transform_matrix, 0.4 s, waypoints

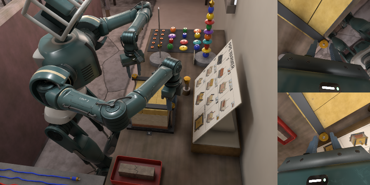R 500 -84 160, 0 0 -100, 30 95 0, 40. L 293 104 164, 1 -2 -100, -89 -46 0, 40. Base. Camera 572 -861 955, -20 71 -68, 98 19 -9
right matrix: -0.954 0.299 0.000 0.500 0.299 0.954 0.004 -0.084 0.001 0.004 -1.000 0.160; gripper: 0.040
left matrix: 0.455 -0.890 0.008 0.293 -0.890 -0.455 -0.015 0.104 0.017 0.000 -1.000 0.164; gripper: 0.040
base: 0.000 0.000 0.000

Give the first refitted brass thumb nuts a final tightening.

right matrix: -0.980 0.201 0.000 0.491 0.201 0.980 0.004 -0.084 0.001 0.004 -1.000 0.186
left matrix: 0.763 -0.646 0.006 0.316 -0.646 -0.763 -0.012 0.104 0.013 0.005 -1.000 0.186
